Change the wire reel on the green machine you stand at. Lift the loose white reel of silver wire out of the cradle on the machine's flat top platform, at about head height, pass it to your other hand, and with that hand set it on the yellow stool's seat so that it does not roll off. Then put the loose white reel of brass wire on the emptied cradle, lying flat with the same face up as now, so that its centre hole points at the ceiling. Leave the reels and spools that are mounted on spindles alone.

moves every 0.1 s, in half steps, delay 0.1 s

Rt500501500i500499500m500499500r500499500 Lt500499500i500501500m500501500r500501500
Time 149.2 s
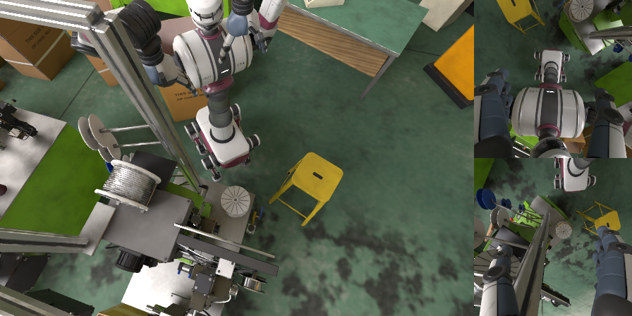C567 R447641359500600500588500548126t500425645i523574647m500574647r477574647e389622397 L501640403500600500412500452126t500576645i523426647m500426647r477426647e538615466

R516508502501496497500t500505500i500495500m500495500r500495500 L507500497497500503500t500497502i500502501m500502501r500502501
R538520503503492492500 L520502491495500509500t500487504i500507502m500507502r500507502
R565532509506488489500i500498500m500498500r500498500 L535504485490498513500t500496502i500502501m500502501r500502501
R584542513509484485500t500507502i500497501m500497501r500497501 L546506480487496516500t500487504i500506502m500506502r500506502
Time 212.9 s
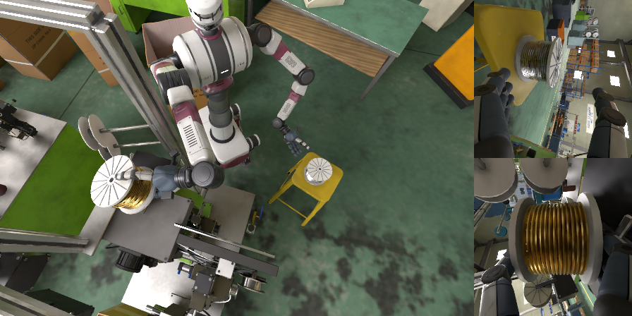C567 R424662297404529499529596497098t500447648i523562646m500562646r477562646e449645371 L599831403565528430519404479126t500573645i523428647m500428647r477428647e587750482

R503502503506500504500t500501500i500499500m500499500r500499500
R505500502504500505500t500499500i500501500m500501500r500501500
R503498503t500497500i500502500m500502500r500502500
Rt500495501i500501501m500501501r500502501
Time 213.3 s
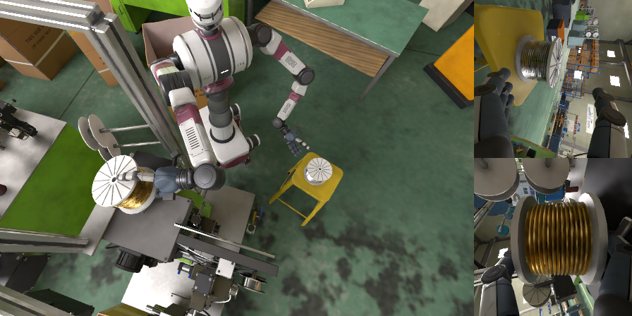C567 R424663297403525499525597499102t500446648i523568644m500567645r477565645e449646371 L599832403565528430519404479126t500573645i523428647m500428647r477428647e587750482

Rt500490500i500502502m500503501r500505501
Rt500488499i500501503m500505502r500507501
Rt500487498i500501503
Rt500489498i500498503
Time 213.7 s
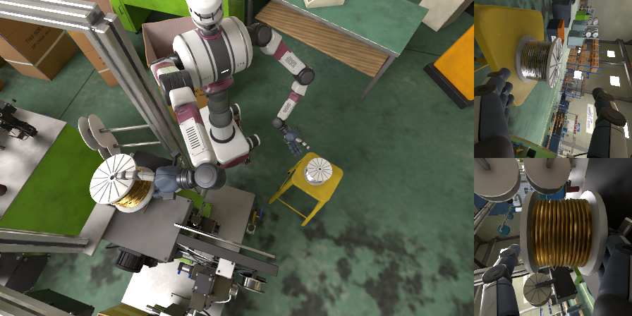C567 R424662297403525499525597499121t500436648i523575645m500575645r477573646e450646371 L599832403565528430519404479126t500573645i523428647m500428647r477428647e587750482

Rt500492498i500495503m500496503r500499501
Rt500496498i500493503m500494503
R501498502i500492503
R503500503i500492503m500494502r500499500
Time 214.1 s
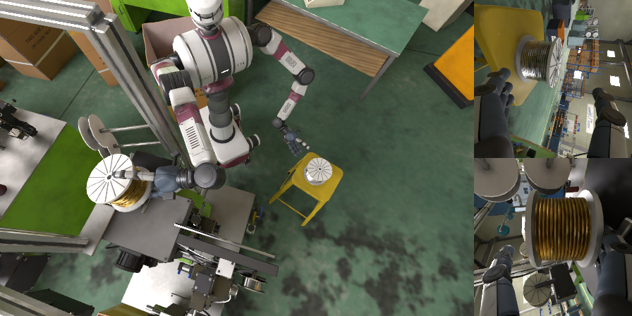C567 R424662297403525500525597499126t500428646i523576646m500575646r477573647e449646371 L599831403565528430519404479126t500573645i523428647m500428647r477428647e587750482

R505498502i500492503m500494502
R508498503502500499500i500493502
R512498503t500499500i500493502
R519500503i500494501m500497500
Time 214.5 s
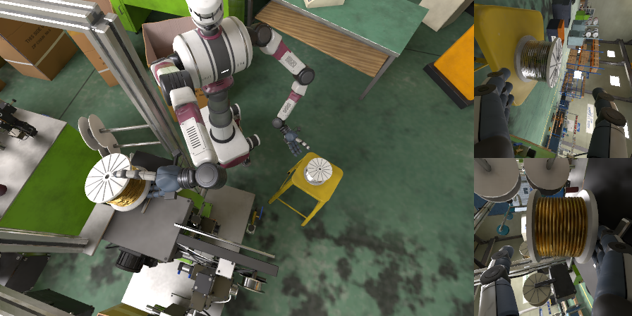C567 R425662298403526500526597500126t500427645i523572647m500571648r477572647e450646371 L599831403565528430519404479126t500573645i523428647m500428647r477428647e587750482

R524500505
R527500506
R527500506i500502499m500502499
R527500506i500505499m500503499e521512504
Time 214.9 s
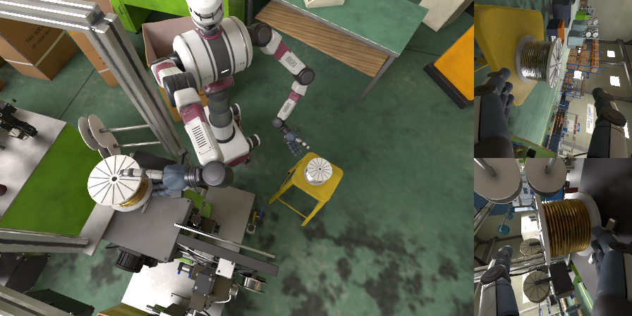C567 R430662299403526500526597500125t500426645i523567648m500568648r477572647e452648371 L599831403565528430519404479126t500573645i523428647m500428647r477428647e587750482

R528500505m500503499e524516505
R529500507i500503499e520516502
R531500506e517518499
R533500505e523524499
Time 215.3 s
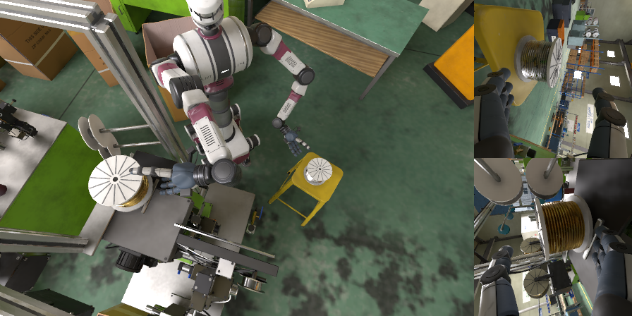C567 R435662300403526500526597500126t500426645i523572647m500571647r477572647e456651371 L599832403565528430519404479126t500573645i523428647m500428647r477428647e587750482

R540496507e535540500
R546494506500496500500e539540505
R546490500499486498500
R542486492500478496500
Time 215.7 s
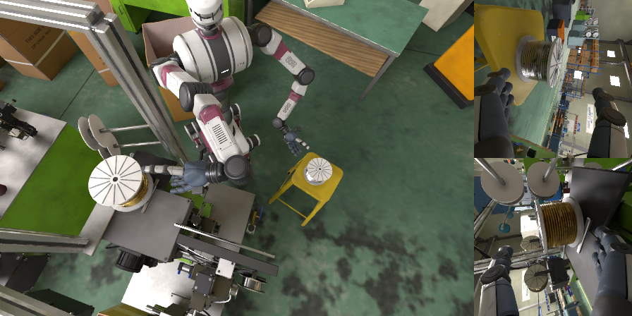C567 R445661301404526497526597501126t500426645i523572647m500571647r477572647e463658371 L599832403565528430519404479126t500573645i523428647m500428647r477428647e587750482

R545484487502470495500
R547484484500468496500
R545486487500470496500
R531490491500478496500
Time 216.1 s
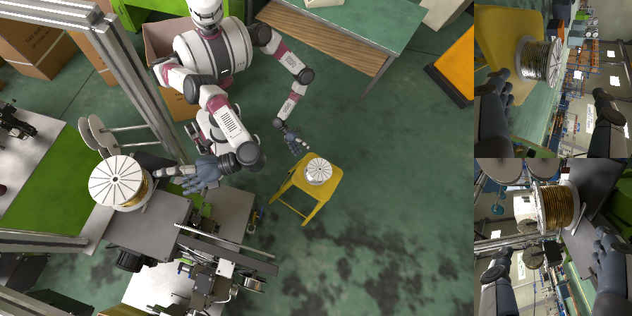C567 R454658298407529478528596507126t500426645i523572647m500571647r477572647e467655377 L599831403565528430519404479126t500573645i523428647m500428647r477428647e587750482

hold
hold
hold
R502500499
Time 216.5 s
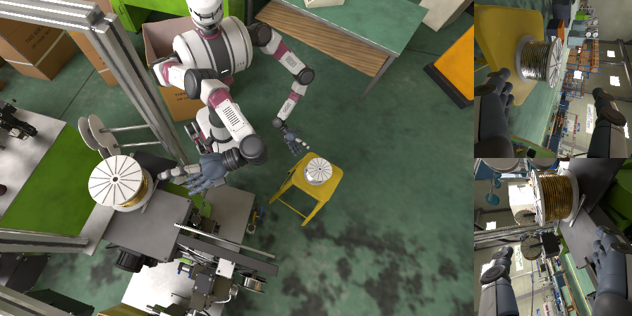C567 R457657297409531472529595509126t500426645i523572647m500571647r477572647e468652380 L599831403565528430519404479126t500573645i523428647m500428647r477428647e587750482

hold
hold
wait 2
R500502500
R499504498
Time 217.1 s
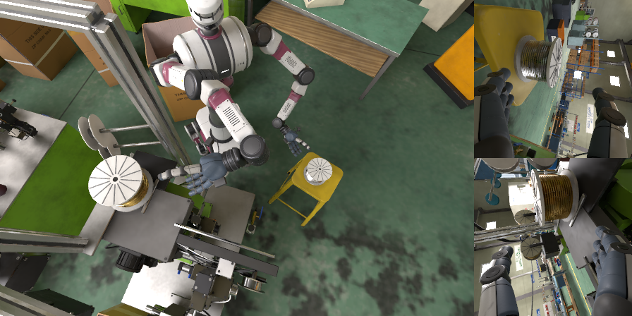C567 R457657297409531472529595509126t500426645i523572647m500571647r477572647e468652380 L599831403565528430519404479126t500573645i523428647m500428647r477428647e587750482

R501508497
R501508497
hold
hold
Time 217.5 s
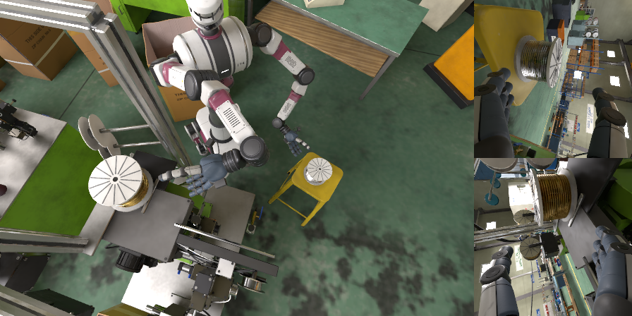C567 R458658296409531472529595509126t500426645i523572647m500571647r477572647e468653379 L599831403565528430519404479126t500573645i523428647m500428647r477428647e587750482

hold
hold
hold
hold
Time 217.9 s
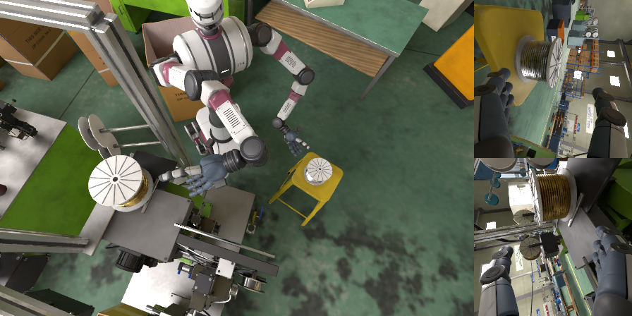C567 R458659296409531472529595509126t500426645i523572647m500571647r477572647e468653379 L599831403565528430519404479126t500573645i523428647m500428647r477428647e587750482

hold
hold
hold
hold
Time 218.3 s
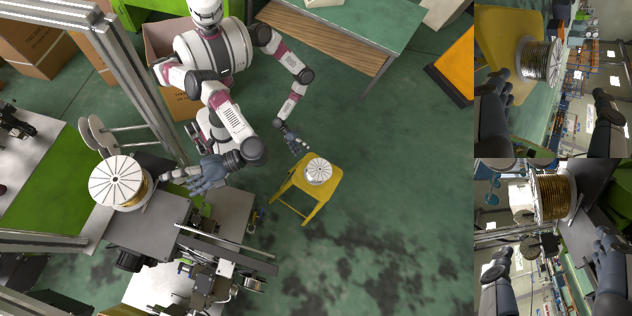C567 R458659296409531472529595509126t500426645i523572647m500571647r477572647e468653379 L599831403565528430519404479126t500573645i523428647m500428647r477428647e587750482

done
